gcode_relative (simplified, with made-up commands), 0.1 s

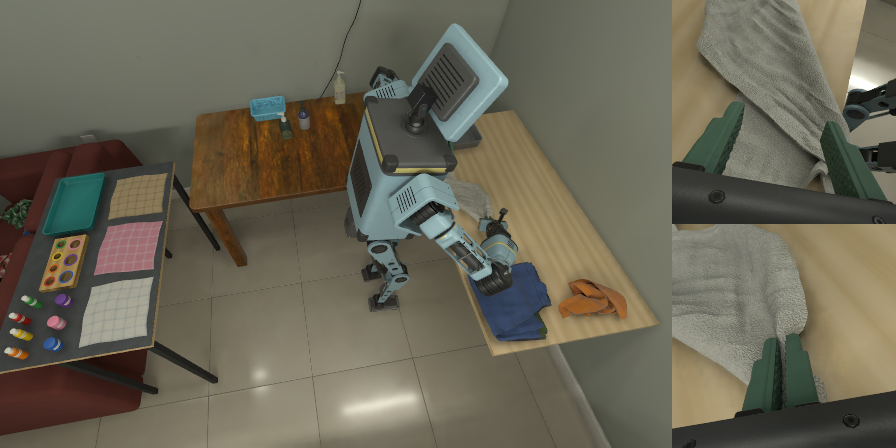R 436 -83 835, 29 76 -59, 94 -34 2, 5. L 320 245 929, 13 -73 -67, -98 -17 0, 63. Base. Camera -349 -890 2207, 5 55 -83, 99 -15 -4

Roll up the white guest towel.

T1 G91 G1 X0.0 Y0.0 Z0.0 A0.0 B0.0 C0.0 S4.5
T2 G91 G1 X8.4 Y-7.4 Z0.8 A-0.1 B-0.1 C-1.2 S63.5
